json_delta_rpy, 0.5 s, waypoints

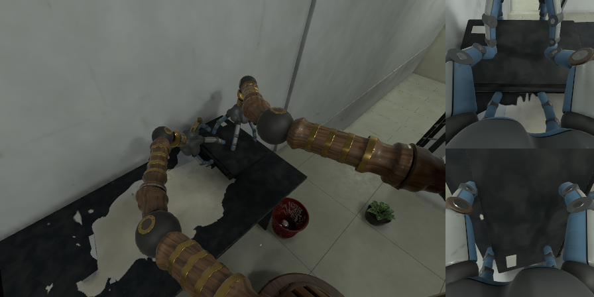R 846 -261 832, 0 24 -97, 73 67 16, 195, tips 0 -111 178, 109 0 179, 0 109 179, -113 -1 177. L 857 -102 854, -3 -76 -64, -72 -43 54, 139, tips 0 80 179, 80 0 179, 1 -79 179, -81 2 179. Camera 242 340 1620, 52 -45 -72, -65 -76 1

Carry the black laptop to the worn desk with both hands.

{"right": {"position": {"x": -23.2, "y": 118.4, "z": 5.8}, "rotation": {"roll": 2.0, "pitch": -0.2, "yaw": 2.4}, "grip": 0.95, "thumb": {"thumb_x": 0.0, "thumb_y": 22.8, "thumb_z": 6.0}, "ring": {"ring_x": 51.1, "ring_y": 25.2, "ring_z": 6.3}}, "left": {"position": {"x": -32.3, "y": 68.8, "z": 12.7}, "rotation": {"roll": -5.0, "pitch": 0.4, "yaw": -0.9}, "grip": 0.64, "thumb": {"thumb_x": 0.0, "thumb_y": -0.4, "thumb_z": -0.8}, "index": {"index_x": 0.3, "index_y": 0.0, "index_z": 0.0}, "middle": {"middle_x": 16.0, "middle_y": 33.9, "middle_z": -4.0}, "ring": {"ring_x": 38.5, "ring_y": 14.3, "ring_z": -5.0}}}
